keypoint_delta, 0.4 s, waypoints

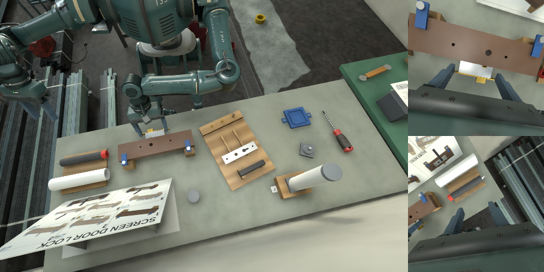R -559 527 301, -5 93 -37, -99 0 12, 56. L -227 662 302, 6 95 -30, -98 0 -21, 92. Base. Camera 740, -3 92 38, 100 3 0

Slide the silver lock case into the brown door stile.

R500500500 L495509523500500500500500500 B500500500
